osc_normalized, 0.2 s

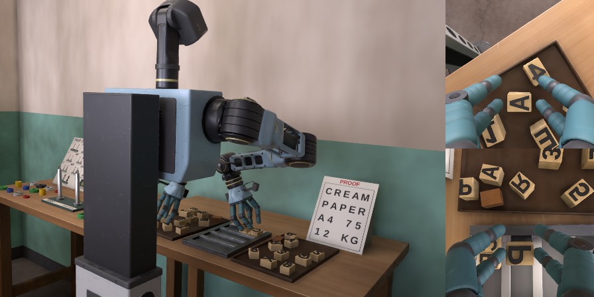R 393 -66 70, 10 -41 -91, -99 0 -10, 36, tips 19 -26 131, 19 26 131, -19 27 131, -19 -27 131. L 280 238 57, -33 24 -91, 57 82 0, 47, tips 19 32 131, 19 -31 131, -19 -31 131, -19 31 131. Base. Camera -718 -772 484, 79 60 -12, 60 -80 4

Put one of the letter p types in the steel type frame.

[0.005, -0.012, -0.003, 0.000, 0.000, 0.000, 0.35, 0.000, 0.000, 0.000, 0.000, 0.000, 0.000, 0.000, 0.000, 0.000, 0.000, 0.000, 0.000, -0.001, -0.009, -0.002, 0.000, 0.000, 0.000, 0.16, 0.000, 0.000, 0.000, 0.000, 0.000, 0.000, 0.000, 0.000, 0.000, 0.000, 0.000, 0.000, 0.000, 0.000, 0.000]
